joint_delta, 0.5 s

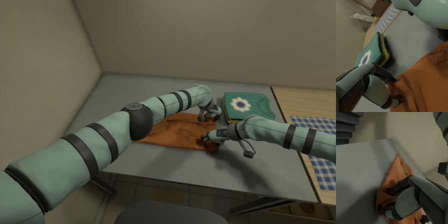R joints 56 57 -76 100 105 -37 -35, 429 -121 15, 4 8 -100, 13 99 9, 27, tips 13 20 104, 17 59 105, 3 59 105. L joints 77 -3 -72 26 103 -49 -28, 560 -125 15, 8 10 -99, -28 96 7, 27, tips 12 -20 104, 18 -59 105, 4 -59 105. Torso joints 275. Base. Head 8 46. Camera 121 9 597, 62 10 -78, 14 -99 -1

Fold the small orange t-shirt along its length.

R497495501492504499492501t500500500i501500500m500500500 L501484511466509499473501t500500500i499501500m500500500 B500500500 E500500
